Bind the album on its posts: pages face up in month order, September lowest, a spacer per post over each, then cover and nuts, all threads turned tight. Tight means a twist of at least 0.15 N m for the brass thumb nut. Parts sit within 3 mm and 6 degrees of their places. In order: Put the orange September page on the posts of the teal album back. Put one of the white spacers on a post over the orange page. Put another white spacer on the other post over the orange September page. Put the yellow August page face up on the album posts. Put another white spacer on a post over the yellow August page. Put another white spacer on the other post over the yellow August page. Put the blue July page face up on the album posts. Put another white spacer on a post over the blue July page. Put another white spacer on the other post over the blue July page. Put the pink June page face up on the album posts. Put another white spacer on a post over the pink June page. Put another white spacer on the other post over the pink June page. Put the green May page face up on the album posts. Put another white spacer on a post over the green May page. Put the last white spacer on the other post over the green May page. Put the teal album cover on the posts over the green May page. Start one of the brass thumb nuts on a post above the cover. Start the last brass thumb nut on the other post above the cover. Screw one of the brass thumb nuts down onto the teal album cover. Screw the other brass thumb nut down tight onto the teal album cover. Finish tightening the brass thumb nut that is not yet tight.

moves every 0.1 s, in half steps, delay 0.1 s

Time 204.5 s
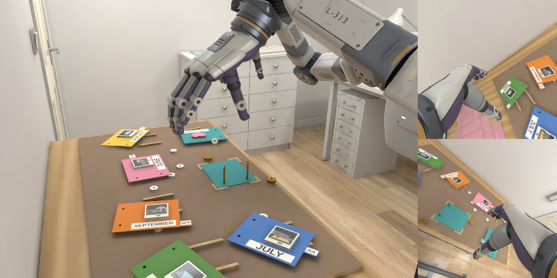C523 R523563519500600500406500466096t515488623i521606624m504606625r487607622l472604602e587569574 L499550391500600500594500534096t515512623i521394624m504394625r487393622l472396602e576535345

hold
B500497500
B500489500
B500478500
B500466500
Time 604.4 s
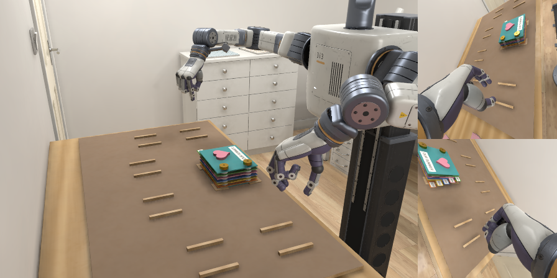C523 R483593571500600500442500419000t521544581i517548625m506543575r490540566l478539560e549553653 L541594410500600500592500461034t515478624i524429626m506429625r490459566l479460559e643552386

L504500479500468500500
L503500490500484500500
hold
hold
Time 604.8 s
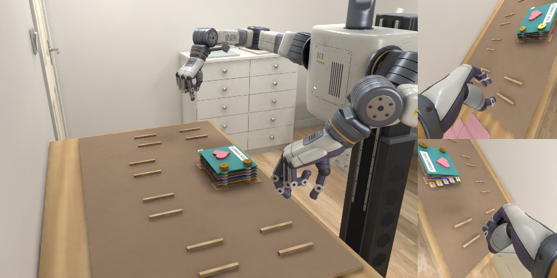C523 R482593571500600500442500419000t521544581i517548625m506543575r490540566l478539560e549553653 L542593407500600500597500475034t515478624i524429626m506429625r490459566l479460559e645554387

hold
hold
hold
hold
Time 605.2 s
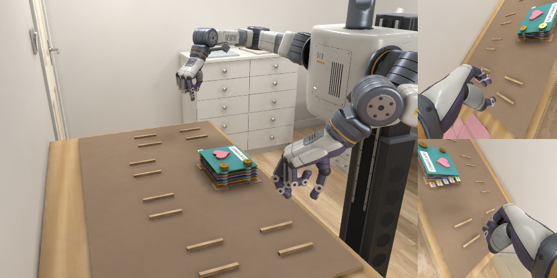C523 R482593571500600500442500419000t521544581i517548625m506543575r490540566l478539560e549553653 L542593407500600500597500475034t515478624i524429626m506429625r490459566l479460559e645554387

hold
hold
hold
hold
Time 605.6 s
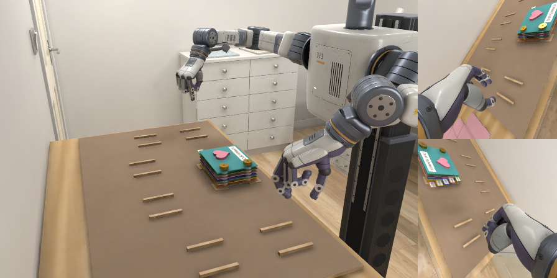C523 R482593571500600500442500419000t521544581i517548625m506543575r490540566l478539560e549553653 L542593407500600500597500475034t515478624i524429626m506429625r490459566l479460559e645554387

done
